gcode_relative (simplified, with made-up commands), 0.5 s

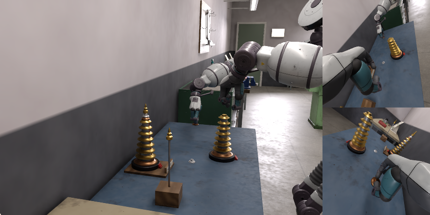R 730 -101 114, 1 3 -100, 3 100 3, 4, tips 24 41 133, 28 74 136, 9 56 79. L 506 485 343, 2 -3 -100, -59 80 -3, 14, tips 24 -34 133, 26 -82 135, 9 -54 93. Base. Camera 464 1707 603, 26 -94 -21, -96 -26 1

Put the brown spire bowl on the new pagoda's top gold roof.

T1 G91 G1 X-57.9 Y96.9 Z67.6 A0.0 B0.3 C12.2 S0.0
T2 G91 G1 X0.0 Y0.0 Z0.0 A0.0 B0.0 C0.0 S14.6
